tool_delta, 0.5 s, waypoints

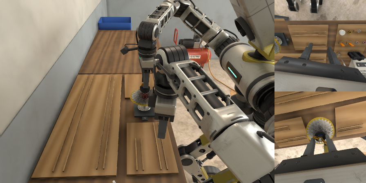R 38 399 650, -1 100 0, -10 0 100, 36. L 78 383 381, -1 100 0, -19 0 -98, 50. Base. Camera 554, 1 57 82, 100 -1 0

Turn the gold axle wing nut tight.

R493521463500500500514 B500500500
